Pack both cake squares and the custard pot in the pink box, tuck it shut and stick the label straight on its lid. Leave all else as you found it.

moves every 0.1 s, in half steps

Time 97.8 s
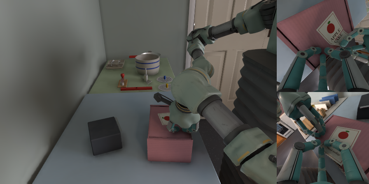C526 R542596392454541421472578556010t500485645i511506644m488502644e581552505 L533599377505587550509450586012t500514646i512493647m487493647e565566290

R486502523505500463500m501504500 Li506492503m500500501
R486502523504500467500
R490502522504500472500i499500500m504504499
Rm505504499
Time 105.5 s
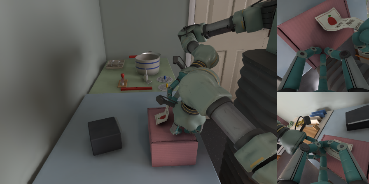C526 R528578386436542435493581559000t500495645i507503643m494505645e566545494 L534598373501587550500450587011t500514646i512494646m488494646e568566285

Rt500508496 L502510499m499497501
Rt500498501i503503502m499499500 L502506499
R500494500t500502499i498500500m504496498 L502504499
R497490499t500507496i493497496m509493494
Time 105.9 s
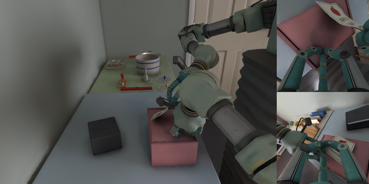C526 R528578386436542436494580559000t500493646i509504645m494505646e566545494 L534599373500587550500450587011t500514646i511494646m488494646e568567285

R494484500t500502499i499500500m503497498 Li502498501m499497501
R494480500 Lm499496501
R492476500 Li502497502
R494474500m502497499
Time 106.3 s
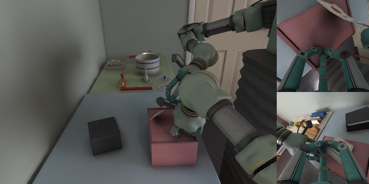C526 R527576386436542436494580559000t500493646i509505645m494505646e565543494 L534599372500587550500450587010t500514646i511495646m488494646e568567285

R494474500 Li502496502
R496476499
R496480499m503497498 Li503496502m500495502
Li503495502
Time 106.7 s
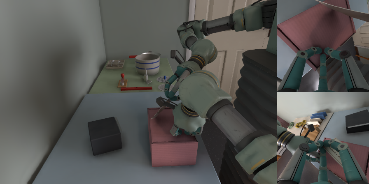C526 R526572386436542436494580559000t500493646i509505645m494505646e564540494 L534599373500587550500450587011t500514646i511494646m488494646e568567285

R500490500 Li503495503
Li503495503
R502496499
Lm499495501
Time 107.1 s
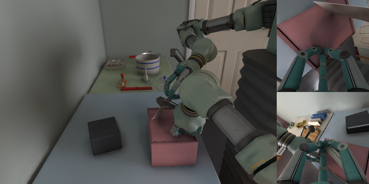C526 R525572386436542436494580559000t500493646i509505645m494505646e564540494 L534599373500587550500450587011t500514646i511494646m488494647e568567285

Li504495502
Li504494502
hold
Lm499494501
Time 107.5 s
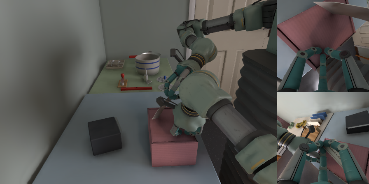C526 R525572386436542436494580559000t500493646i509505645m494505646e564540494 L534599373500587550500450587011t500514646i511494646m488493646e568567285

Li505494503
L502502499
L500484494e498498501
L494462487500504500500i505494503m499495502
